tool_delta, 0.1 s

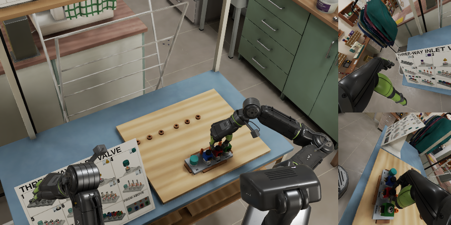R 239 1185 920, -3 100 0, -98 -3 -22, 12, tips 15 28 124, 15 65 125, 7 45 62, -10 43 56, -22 42 51. L -258 916 521, 0 100 0, 91 0 -42, 96, tips 15 12 123, 21 -106 124, 4 -106 125, -13 -107 122, -28 -104 102. Base. Camera 1287, 3 73 68, 100 -3 0

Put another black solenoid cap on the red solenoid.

R499500498500500500502t500499500i500501500m500500502r500499500l501499501 L500500500 B500500500
